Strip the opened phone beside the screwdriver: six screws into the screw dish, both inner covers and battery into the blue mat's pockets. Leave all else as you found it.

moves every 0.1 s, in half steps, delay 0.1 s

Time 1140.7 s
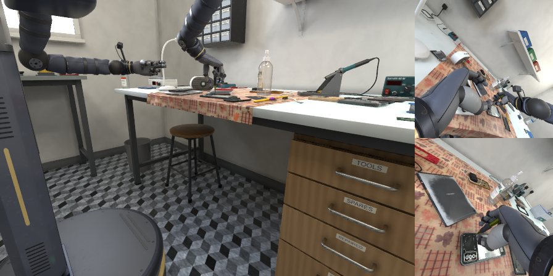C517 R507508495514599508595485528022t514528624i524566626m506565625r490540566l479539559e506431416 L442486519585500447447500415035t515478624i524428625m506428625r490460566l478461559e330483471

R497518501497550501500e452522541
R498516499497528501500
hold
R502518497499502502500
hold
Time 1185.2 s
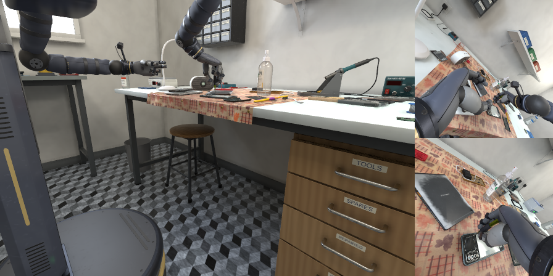C517 R506507495514599506596485524003t515538624i524556625m506556625r490543556l478542551e505433417 L442486520585500447447500415035t515478624i524428625m506428625r490460566l478461559e330483470

R500506500e499500502
Re498494506
R500504500t502510497
Rt503512496i498492496m500496498
Rt503514495i497491496m500495498
Rt503515495
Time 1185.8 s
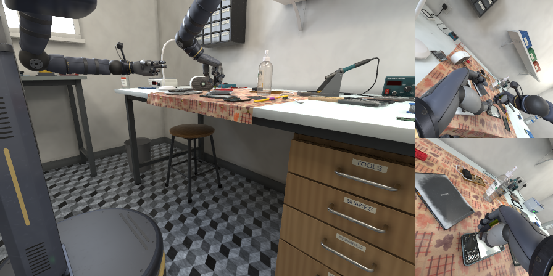C517 R506508495514599506596485524003t515538624i524555625m505556625r490543556l478542551e505432417 L442486520585500447447500415035t515478624i524428625m506428625r490460566l478461559e330483471

hold
Ri498490496
hold
hold
hold
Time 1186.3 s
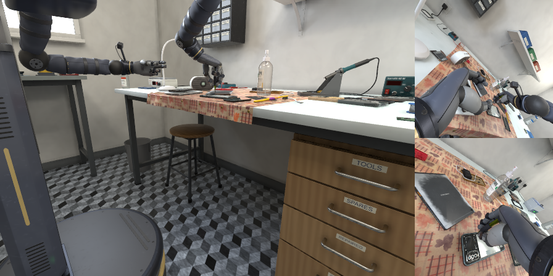C517 R506508495514599506596485524002t515538624i524556625m505556625r490543556l478542551e505432417 L442486520585500447447500415035t515478624i524428625m506428625r490460566l478461559e330483471

hold
R500500500
R500496500
Rt503511496i498492497m500496498
Rt502508498i498493498m500497499
R500498500
R499498502t502508497
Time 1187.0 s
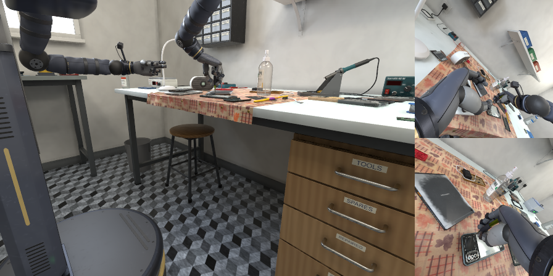C517 R506508495514599506596485524003t515538624i524556625m505556625r490543556l478542551e505432417 L442486520585500447447500415035t515478624i524428625m506428625r490460566l478461559e330483471

Rt502508497i498493497m501498499
R500500500t502506498i498494498m501499499
R500504500i498495498
R500506500t502508498
R500504500i499494497m500498499
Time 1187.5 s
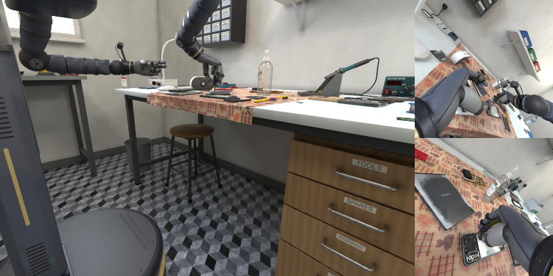C517 R506508495514599506596485524004t515537624i524556625m506556625r490543556l478542551e505432417 L442486520585500447447500415035t515478624i524428625m506428625r490460566l478461559e330483471

Rt501511496i499494498m500496498
Rt501512496m500495498
Rt501514495i498493498
Rt502515495i498492497m500494497
Ri498491497
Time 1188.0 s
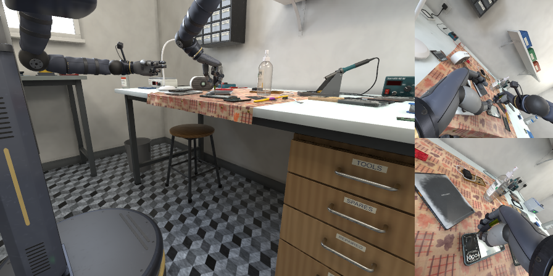C517 R506508495514599506596485524003t515538624i524556625m506556625r490543556l478542551e504432418 L442486520585500447447500415035t515478624i524428625m506428625r490460566l478461559e330483471

Rt502513495i498492497
Rt502512496m499495498
Ri498493498
Rt501511496
Rm500496498
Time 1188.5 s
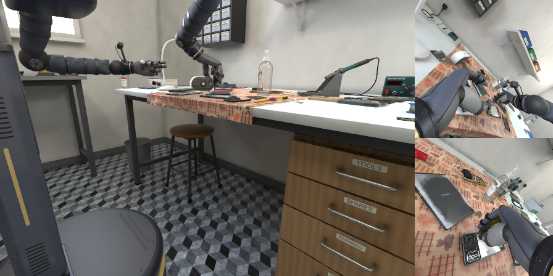C517 R506508495514599506596485524003t515538624i525556626m505556625r490543556l478542551e504432418 L442486520585500447447500415035t515478624i524428625m506428625r490460566l478461559e330483471

R501504498t502510497i498494498
Rt502509497m501497499
Rt502508498i498495498
R501500498t501508498i499496498
R501496498t501507498
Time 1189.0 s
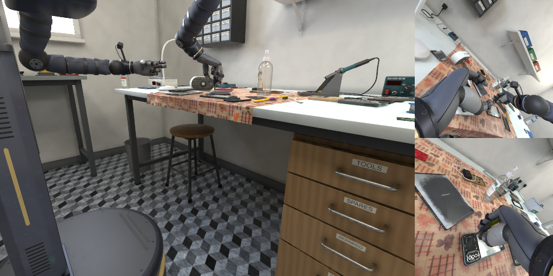C517 R506508495514599506596485524003t515538624i524556626m506556625r490543556l478542551e505432417 L442486520585500447447500415035t515478624i524428625m506428625r490460566l478461559e330483471

Rt500505498i499496499m500498499r500500501l500500501
Rt500504499i499497499m500499499r500499502l501499502
Rr500499503
Rm500498499l501499502
R500502500t501505498i499496499
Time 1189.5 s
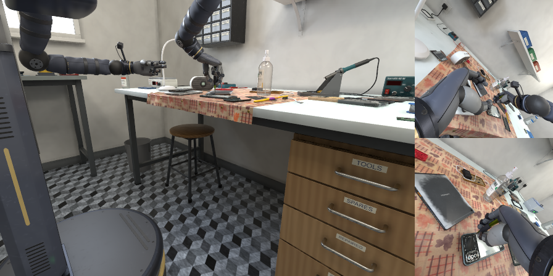C517 R506507495514599506596485524004t515537624i525557626m506557625r490542558l479541553e505432417 L442486520585500447447500415035t515478624i524428625m506428625r490460566l478461559e330483471

R500506500
hold
Rt501507498i498495498m500497499
Rt501510497i498494498m500495498r500500499l500501499
Rr500501498l500501498
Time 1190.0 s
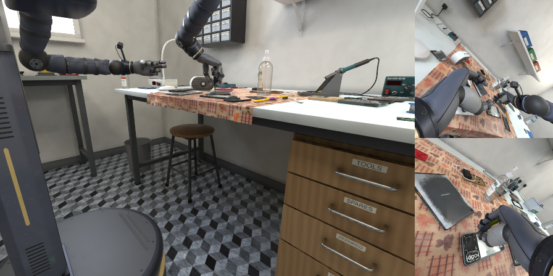C517 R506508495514599506596485524004t515538624i524556626m506557625r490542559l479540554e505433417 L442486520585500447447500415035t515478624i524428625m506428625r490460566l478461559e330483471

Rt501511497i498493498
Rt501511496i498493497r500501498
hold
Rt501509497i498494497l500500499
Rt501508497i498494498m500496498
Rt501510497i498493498m499495498
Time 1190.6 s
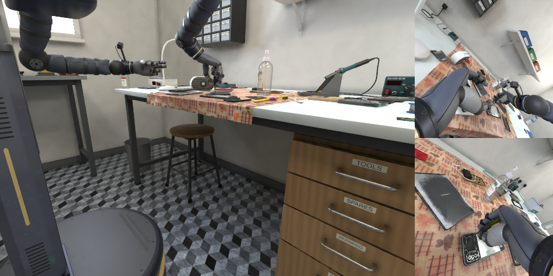C517 R506508495514599506596485524003t515538624i524556625m506557625r490543556l478541551e505433417 L442486520585500447447500415035t515478624i524428625m506428625r490460566l478461559e330483471

Rt501512496m499494498
Rt502513496i498492497
hold
Rt501510497i498493498m500496498
R501500498t501509497i499494498
R501496498t501508497i499495498m501497498
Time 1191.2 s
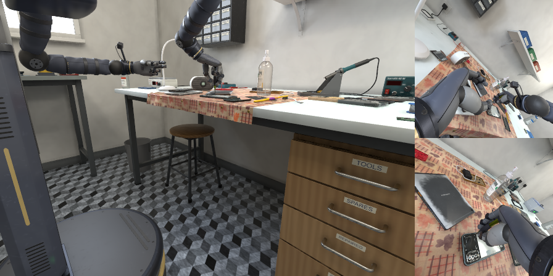C517 R506508495514599506596485524003t515538624i524556626m505556625r490543556l478541551e505433417 L442486520585500447447500415035t515478624i524428625m506428625r490460566l478461559e330483471

Rt500505498i499496498m501498499
Rt500504499i499497499m500499499r500499501l501500502
Rt501505499m500498499r500499502
Rt501508498i498495499m500496499
R500502500r500501500
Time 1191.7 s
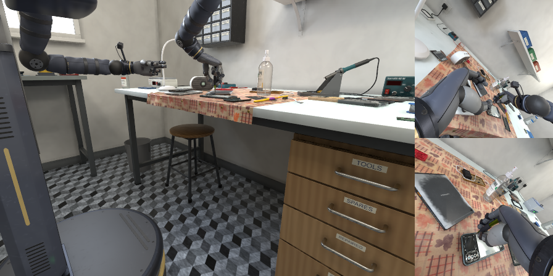C517 R506508495514599506596485524004t515538624i525557626m506557625r490542557l478541552e505432417 L442486520585500447447500415035t515478624i524428625m506428625r490460566l478461559e330483471

R500506500l500500499
Rt500506498i499495498m500497498r500500499
Rt500504499i499496499m500498499r500499500l501500500
Rr500499502l501499502
hold
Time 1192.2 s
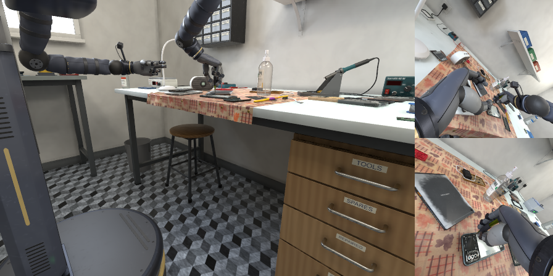C517 R506508495514599506596485524004t515538624i524556626m506557625r490542557l478541552e505433417 L442486520585500447447500415035t515478624i524428625m506428625r490460566l478461559e330483471

Rt500503499i499497499m500499500r500499502l500499502
Rr500499502l500500502
Rt500502500r500499502l500500502
Ri499498499r500500502
Rr500500502l501499502
Rt500502499r500500502
hold
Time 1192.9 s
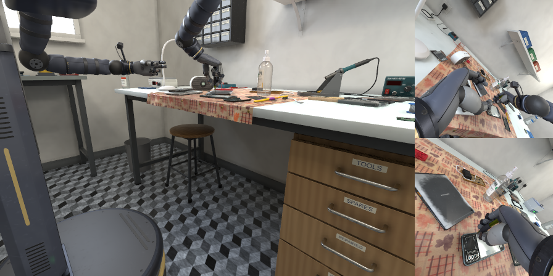C517 R506508495514599506596485524005t515537625i524557626m506557625r490541563l479539557e505433417 L442486520585500447447500415035t515478624i524428625m506428625r490460566l478461559e330483471

Rr500500501l500500501
hold
Rt500503499i499497499
R498500499t500504499i499496499m500498499r500500499l500500499
R498498499t501505499r500500498
R500498500l500501498
R500498500r500500498
Rt500504499
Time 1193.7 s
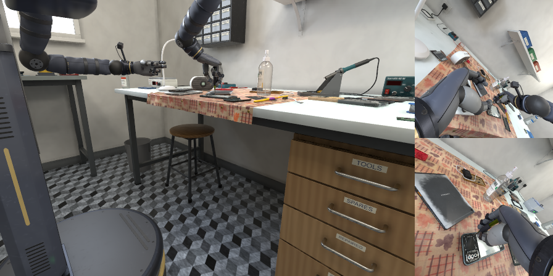C517 R506508495514599506596485524004t515537625i524557626m506556625r490541562l478540556e505433417 L442486520585500447447500415035t515478624i524428625m506428625r490460566l478461559e330483471

Rt500503499
R500502500i499497499r500500501
R500504500m500499500l501499501
R500504500t500502499r500500502
hold
Rl500500501
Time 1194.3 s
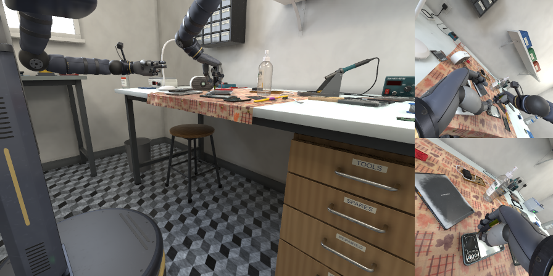C517 R506508495514599506596485524005t515537625i524556626m506556625r490541562l479539557e505433417 L442486520585500447447500415035t515478624i524428625m506428625r490460566l478461559e330483471

Rt500504499
Rt501506499i499496499m500498499
Rt501507498i499496498r500500498l500501498
hold
Rt500505499i499496499r500501498
hold
Rt501507498i499495499m500497499r499501499l500500499
Rt501506498m500498499r499500498
Rt501505498i499496498r500500499
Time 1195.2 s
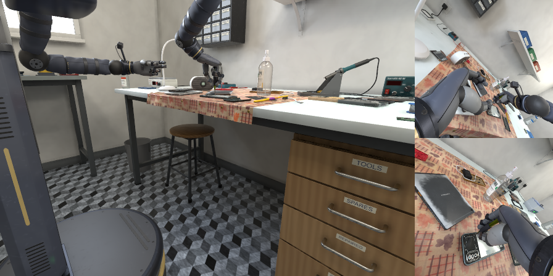C517 R506508495514599506596485524004t515538625i524556626m506556625r490542560l478540555e505433417 L442486520585500447447500415035t515478624i524428625m506428625r490460566l478461559e330483471

Rt500504499i499497499
Rt500503499m501499500r500500501l501500501
R500500500t500504499r500499502
R500498500
R500498500t500503499
R502498501i499497499r500500501l500499501
